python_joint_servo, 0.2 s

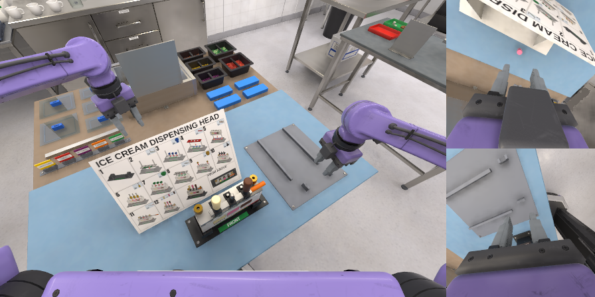R joints 117 77 58 122 -58 -99 -34, 420 -320 176, 0 0 -100, -96 -29 0, 37. L joints 130 50 47 94 -30 -96 -76, 516 287 255, -9 -9 -99, -70 71 0, 46. Torso joints 813. Base. Head 0 55. Camera 123 0 693, 57 0 -82, 0 -100 0
right.servo_j([2.039, 1.348, 1.014, 2.124, -1.011, -1.725, -0.588])
right.gripper.move(0.037)
left.servo_j([2.264, 0.876, 0.813, 1.636, -0.524, -1.680, -1.321])
left.gripper.move(0.046)
torso.move(0.813)
base.move(0.000, 0.000, 0.000)
head.move(0.001, 0.958)

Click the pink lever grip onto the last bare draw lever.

left.servo_j([2.142, 0.882, 0.787, 1.660, -0.671, -1.499, -1.385])
head.move(0.001, 0.955)
